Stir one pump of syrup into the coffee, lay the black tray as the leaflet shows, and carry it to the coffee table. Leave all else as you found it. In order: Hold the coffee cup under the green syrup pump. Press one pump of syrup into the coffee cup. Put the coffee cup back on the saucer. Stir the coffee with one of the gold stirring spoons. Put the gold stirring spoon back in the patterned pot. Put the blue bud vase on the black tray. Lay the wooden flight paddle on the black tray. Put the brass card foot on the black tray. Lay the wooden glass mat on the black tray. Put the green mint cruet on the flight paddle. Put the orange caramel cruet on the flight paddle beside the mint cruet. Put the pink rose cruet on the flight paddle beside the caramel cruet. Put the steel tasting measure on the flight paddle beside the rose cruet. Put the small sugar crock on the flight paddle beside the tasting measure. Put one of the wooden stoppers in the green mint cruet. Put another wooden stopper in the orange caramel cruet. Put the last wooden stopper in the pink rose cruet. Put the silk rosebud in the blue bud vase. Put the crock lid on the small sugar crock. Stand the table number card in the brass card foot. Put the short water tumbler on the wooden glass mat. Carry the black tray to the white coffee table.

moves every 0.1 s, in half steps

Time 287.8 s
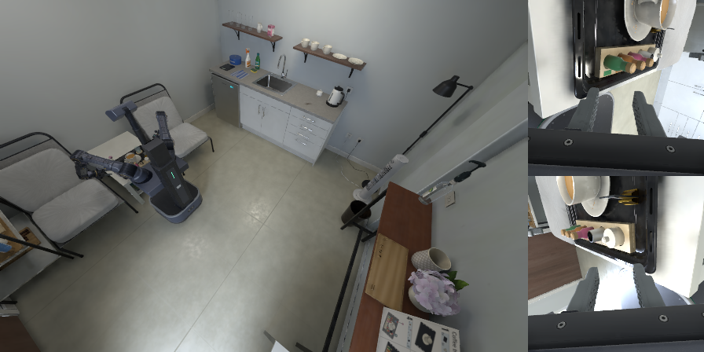C552 R205893644457561434534579551040e259791652 L138893539542561567532421552040e155791497

hold
hold
hold
hold
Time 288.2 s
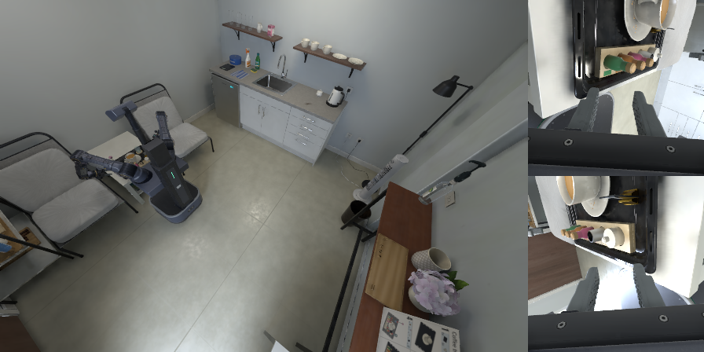C552 R205893644457561434534579551040e259791652 L138893539542561567532421552040e155791497

hold
hold
hold
hold
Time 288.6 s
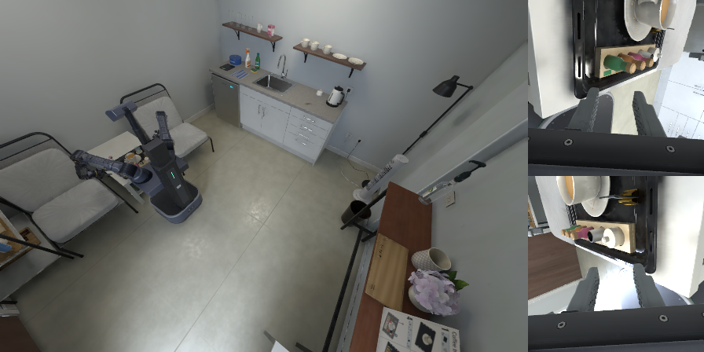C552 R205893644457561434534579551040e259791652 L138893539542561567532421552040e155791497

hold
hold
hold
hold
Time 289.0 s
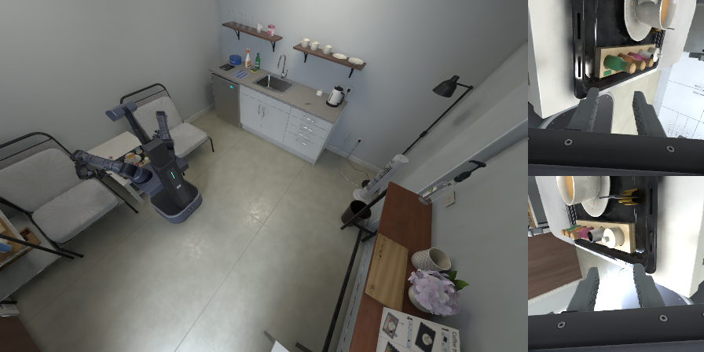C552 R205893644457561434534579551040e259791652 L138893539542561567532421552040e155791497

hold
hold
hold
hold
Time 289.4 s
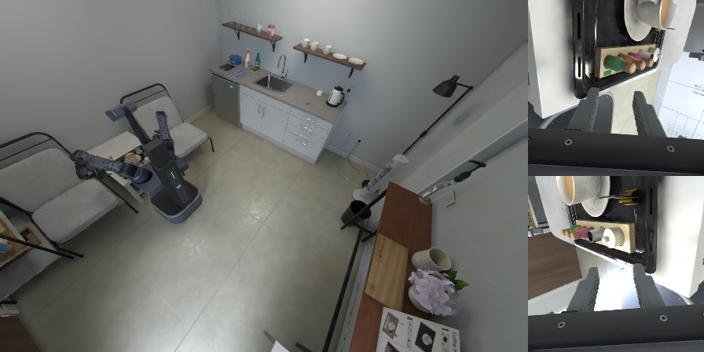C552 R205893644457561434534579551040e259791652 L138893539542561567532421552040e155791497

hold
hold
hold
hold
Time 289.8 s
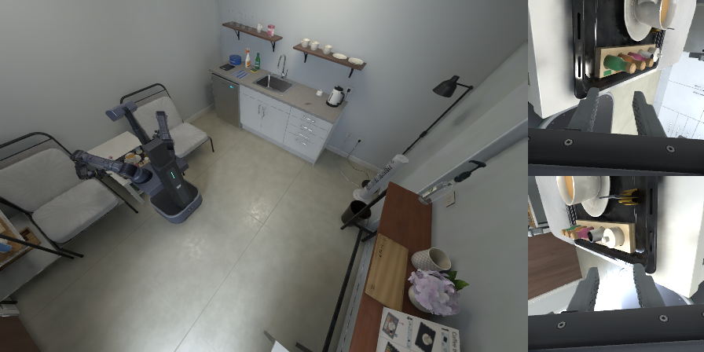C552 R205893644457561434534579551040e259791652 L138893539542561567532421552040e155791497

hold
hold
hold
hold
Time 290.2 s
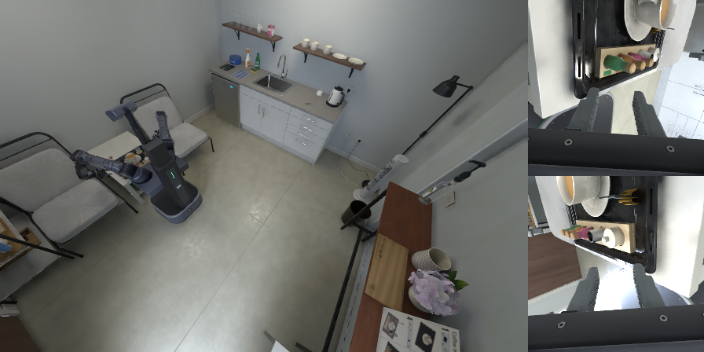C552 R205893644457561434534579551040e259791652 L138893539542561567532421552040e155791497

done
